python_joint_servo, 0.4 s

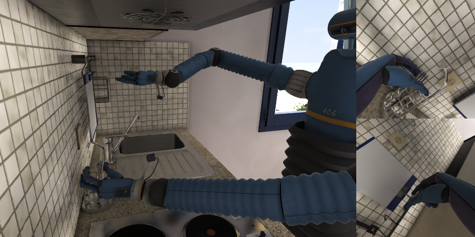R joints 117 53 -121 103 -9 -42 26, 923 -356 1305, 86 -50 5, 50 87 6, 17, tips 16 19 144, 15 66 142, 6 35 81, -9 31 71. L joints 79 24 -100 69 131 30 50, 1021 -21 1050, 46 -89 9, -89 -46 0, 47, tips 15 -10 145, 23 -72 142, 7 -72 143, -9 -31 70. Torso joints 432. Camera 948 653 1402, -27 -92 -28, -96 28 1
right.servo_j([2.040, 0.918, -2.115, 1.806, -0.157, -0.726, 0.452])
right.gripper.move(0.017)
right.move_thumb(0.016, 0.019, 0.144)
right.move_index(0.015, 0.066, 0.142)
right.move_middle(0.006, 0.035, 0.081)
right.move_ring(-0.009, 0.031, 0.071)
left.servo_j([1.378, 0.421, -1.742, 1.203, 2.282, 0.518, 0.870])
left.gripper.move(0.047)
left.move_thumb(0.015, -0.010, 0.145)
left.move_index(0.023, -0.072, 0.142)
left.move_middle(0.007, -0.072, 0.143)
left.move_ring(-0.009, -0.031, 0.070)
torso.move(0.432)

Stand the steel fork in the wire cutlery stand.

right.gripper.move(0.016)
right.move_thumb(0.015, 0.017, 0.144)
right.move_index(0.015, 0.065, 0.141)
right.move_middle(0.006, 0.035, 0.080)
right.move_ring(-0.008, 0.031, 0.071)
left.servo_j([1.378, 0.446, -1.739, 1.230, 2.282, 0.519, 0.864])
left.move_thumb(0.014, -0.010, 0.145)
left.move_middle(0.007, -0.073, 0.143)
